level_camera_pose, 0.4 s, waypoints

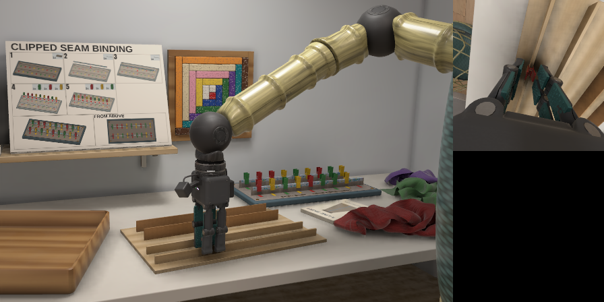R -30 382 989, 0 100 0, -45 0 89, 28. Base. Camera 1200, 0 19 98, 100 -2 0
R493595497500600500455500589028 B500500500

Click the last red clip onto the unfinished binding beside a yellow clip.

R493597497500600500455500589000
